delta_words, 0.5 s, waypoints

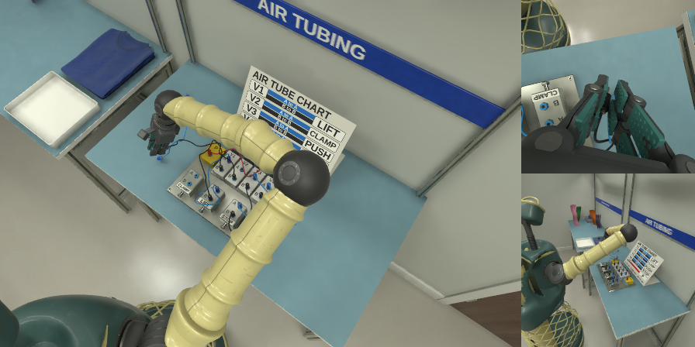R -352 1012 581, -40 91 -9, -39 -8 92, 12. Base. Camera 1191, 0 90 43, 100 0 0

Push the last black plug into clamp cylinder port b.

R right 58 up 3 near 72 tipaway 15 ccw 17 tipright 29 close 12 B500500500
